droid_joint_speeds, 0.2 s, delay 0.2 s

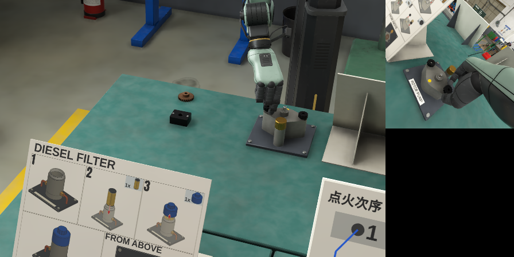R joints -82 -14 134 11 -84 -17, 71 367 94, 0 0 -100, -20 98 0, 16, tips 21 32 149, 21 82 150, 8 53 84, -13 50 75. Torso joints 727. Base. Camera 312 1957 1099, -1 -82 -57, -100 0 2

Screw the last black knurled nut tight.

[0.00, 0.00, 0.00, 0.00, 0.00, 0.00, 0.99, -0.013, 0.029, -0.002, 0.013, -0.027, -0.002, 0.000, 0.000, 0.000, 0.000, 0.000, 0.000, 0.000, 0.000, 0.000, 0.00]
